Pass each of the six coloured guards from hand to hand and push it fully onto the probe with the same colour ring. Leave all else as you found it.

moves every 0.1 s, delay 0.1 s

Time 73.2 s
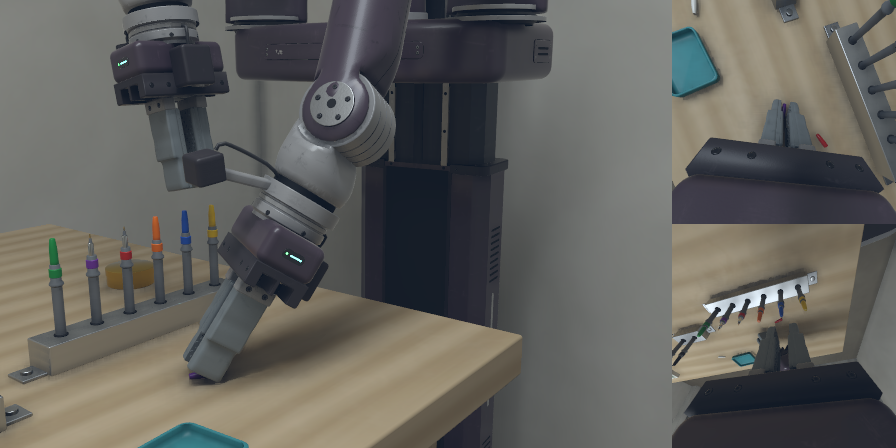C512 R464528417516598485567500575017e462427479 L470559384448583480464500593006e517453430

hold
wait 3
R497499501501504497535 L500500502500500500497
R494499502503509495500
R490499503506517491500
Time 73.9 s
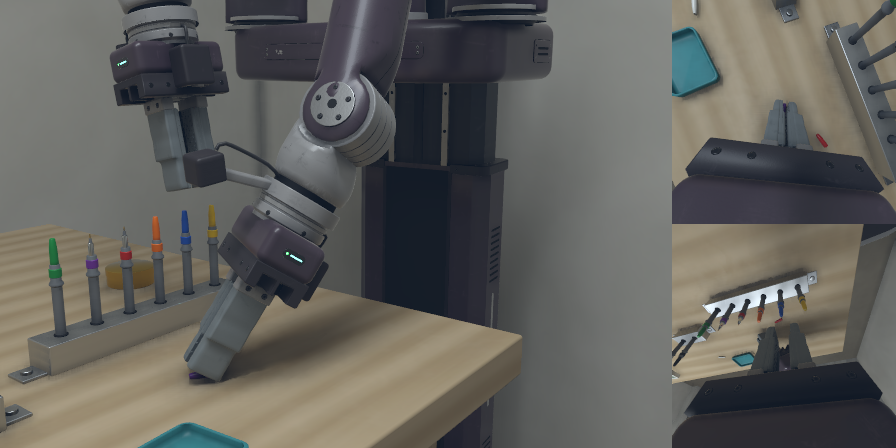C512 R463528417517597485568499573034e461427479 L470559384448583479464500593006e517453430

R486499503509524488500 L500500501501500500506
R485499503510528485500
R485499502511530484500 L500500501500500500500
R486499502511531484500
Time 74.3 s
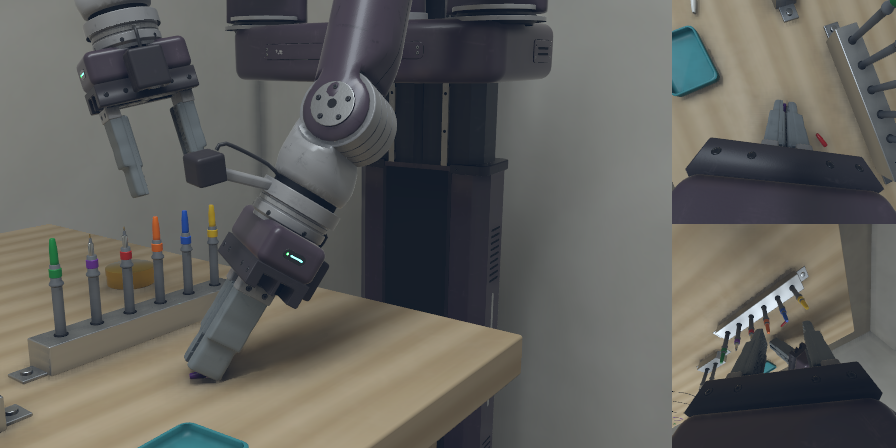C512 R458528418529595489586479547052e454430478 L470559384448583480464500593006e517453429

R487498502511531484500
R488498501511531484500 L500496501
R489498500511531484500 L499490502499501501500
R491498500511531484500 L498477504497504503500
